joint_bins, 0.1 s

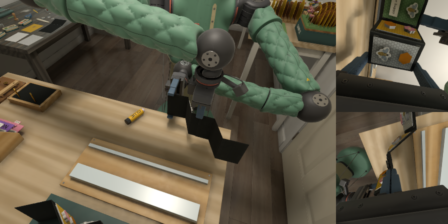R joints 116 33 -107 109 -71 81 -2, 702 -53 159, 0 0 -100, 96 -29 0, 1. L joints 73 19 -95 133 -19 -100 -3, 610 -140 99, 97 -24 -1, 1 0 100, 107. Torso joints 542. Camera 1097 -152 585, -68 0 -73, -2 100 3

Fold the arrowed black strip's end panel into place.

128 128 128 128 128 128 128 1 128 132 127 129 125 129 129 224 128
